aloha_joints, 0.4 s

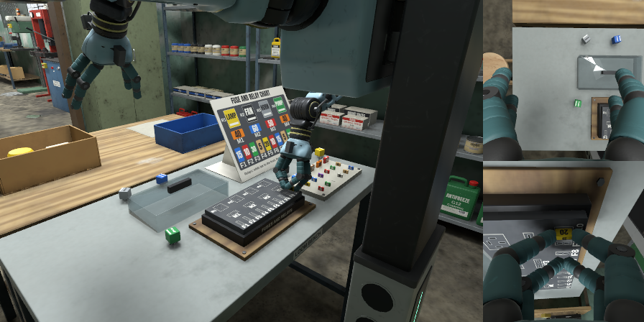R joints 36 57 -95 125 -137 49 75, 221 -96 78, -6 37 -93, -100 -3 5, 14, tips 18 -14 129, 19 16 131, -19 6 128, -19 -6 128. L joints 113 86 -110 136 -108 74 -37, 436 295 367, 45 0 -89, 0 -100 0, 112, tips 19 66 131, 19 -66 131, -19 -66 131, -19 66 131. Torso joints 860. Base. Camera -220 600 491, 62 -69 -38, -74 -67 0
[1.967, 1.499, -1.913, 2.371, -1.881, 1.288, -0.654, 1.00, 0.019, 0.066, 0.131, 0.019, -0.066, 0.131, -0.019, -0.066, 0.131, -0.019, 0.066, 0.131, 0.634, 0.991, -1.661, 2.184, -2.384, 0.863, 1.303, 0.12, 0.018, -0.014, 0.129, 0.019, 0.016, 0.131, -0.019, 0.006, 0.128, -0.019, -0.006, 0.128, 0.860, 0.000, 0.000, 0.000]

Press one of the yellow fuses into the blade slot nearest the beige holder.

[1.968, 1.502, -1.912, 2.374, -1.881, 1.290, -0.654, 1.00, 0.019, 0.066, 0.131, 0.019, -0.066, 0.131, -0.019, -0.066, 0.131, -0.019, 0.066, 0.131, 0.646, 1.011, -1.649, 2.224, -2.368, 0.885, 1.307, 0.27, 0.018, -0.023, 0.131, 0.019, 0.023, 0.131, -0.019, 0.019, 0.130, -0.019, -0.019, 0.130, 0.860, 0.000, 0.000, 0.000]
